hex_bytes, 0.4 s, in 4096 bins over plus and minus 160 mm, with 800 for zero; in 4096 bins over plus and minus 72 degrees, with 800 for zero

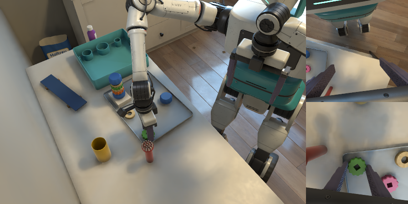R -87 919 594, 0 100 1, -35 -1 94, 53. L 261 652 562, 0 100 0, 82 0 -57, 128. Base. Camera 946, -6 77 63, 100 7 0

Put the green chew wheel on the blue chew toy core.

7FD81E782800800800AF1800800800800800800000800800800
